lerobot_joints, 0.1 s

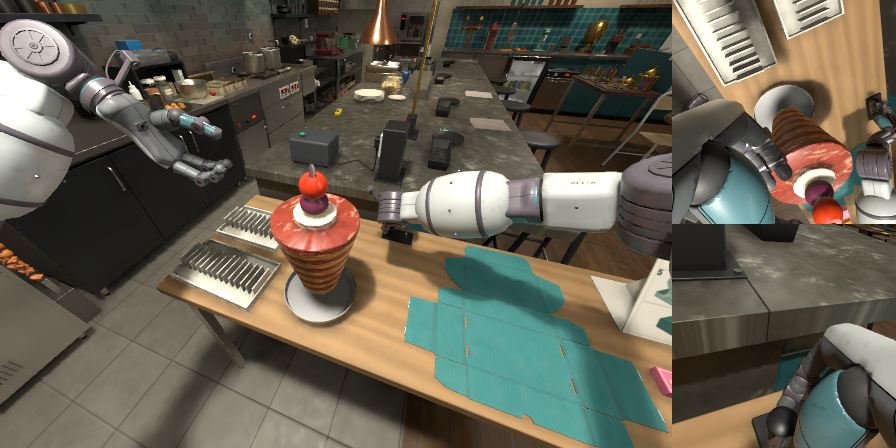R joints 117 29 -118 89 44 -68 142, 886 -129 38, 30 22 -93, 58 -82 0, 14, tips 21 32 153, 25 79 154, 9 54 81. L joints 74 59 -16 104 120 -100 131, 623 276 434, -8 -99 -8, 0 -8 100, 43, tips 22 -26 153, 30 -89 155, 6 -89 155. Torso joints 432. Base. Head 6 41. Camera 222 9 623, 75 8 -66, 10 -99 0
{"right_j1.pos": 117.3, "right_j2.pos": 28.7, "right_j3.pos": -117.8, "right_j4.pos": 88.6, "right_j5.pos": 44.2, "right_j6.pos": -68.4, "right_j7.pos": 142.3, "right_grip.pos": 12, "right_thumb_x.pos": 20.7, "right_thumb_y.pos": 32.4, "right_thumb_z.pos": 152.7, "right_index_x.pos": 24.8, "right_index_y.pos": 79.4, "right_index_z.pos": 154.4, "right_middle_x.pos": 9.0, "right_middle_y.pos": 54.2, "right_middle_z.pos": 81.3, "left_j1.pos": 73.9, "left_j2.pos": 59.0, "left_j3.pos": -16.3, "left_j4.pos": 104.5, "left_j5.pos": 119.6, "left_j6.pos": -100.2, "left_j7.pos": 130.9, "left_grip.pos": 36, "left_thumb_x.pos": 21.6, "left_thumb_y.pos": -26.3, "left_thumb_z.pos": 152.9, "left_index_x.pos": 29.7, "left_index_y.pos": -89.3, "left_index_z.pos": 154.6, "left_middle_x.pos": 5.7, "left_middle_y.pos": -89.3, "left_middle_z.pos": 154.7, "t1.pos": 431.7, "forward.pos": 0.0, "left.pos": 0.0, "turn_left.pos": 0.0, "pan.pos": 5.8, "tilt.pos": 41.3}

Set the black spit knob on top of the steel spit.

{"right_j1.pos": 117.3, "right_j2.pos": 28.7, "right_j3.pos": -117.8, "right_j4.pos": 88.6, "right_j5.pos": 44.3, "right_j6.pos": -68.4, "right_j7.pos": 142.3, "right_grip.pos": 0, "right_thumb_x.pos": 25.4, "right_thumb_y.pos": 61.1, "right_thumb_z.pos": 143.8, "right_index_x.pos": 27.6, "right_index_y.pos": 53.3, "right_index_z.pos": 145.0, "right_middle_x.pos": 9.0, "right_middle_y.pos": 55.2, "right_middle_z.pos": 78.8, "left_j1.pos": 73.9, "left_j2.pos": 59.0, "left_j3.pos": -16.3, "left_j4.pos": 104.5, "left_j5.pos": 119.6, "left_j6.pos": -100.2, "left_j7.pos": 130.9, "left_grip.pos": 36, "left_thumb_x.pos": 21.4, "left_thumb_y.pos": -26.0, "left_thumb_z.pos": 153.1, "left_index_x.pos": 29.7, "left_index_y.pos": -89.4, "left_index_z.pos": 154.6, "left_middle_x.pos": 5.7, "left_middle_y.pos": -89.3, "left_middle_z.pos": 154.6, "t1.pos": 431.7, "forward.pos": -0.1, "left.pos": -0.1, "turn_left.pos": 0.0, "pan.pos": 5.9, "tilt.pos": 41.2}
